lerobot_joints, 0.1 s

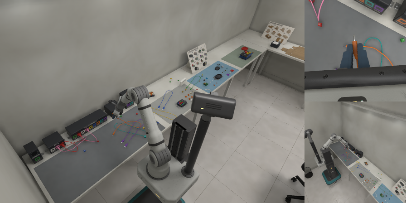R joints 102 36 104 40 28 -80, 3 -596 190, 23 -34 -91, -83 -56 0, 9. Torso joints 585. Base. Camera 617 432 1419, -54 -52 -66, -72 69 6
{"j1.pos": 101.8, "j2.pos": 36.0, "j3.pos": 104.3, "j4.pos": 39.6, "j5.pos": 27.9, "j6.pos": -79.6, "grip.pos": 8, "t1.pos": 584.9, "forward.pos": 0.0, "left.pos": 0.0, "turn_left.pos": 0.0}

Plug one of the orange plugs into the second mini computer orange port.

{"j1.pos": 103.0, "j2.pos": 41.8, "j3.pos": 98.3, "j4.pos": 37.1, "j5.pos": 23.5, "j6.pos": -67.7, "grip.pos": 0, "t1.pos": 584.9, "forward.pos": 0.1, "left.pos": 0.0, "turn_left.pos": 0.0}
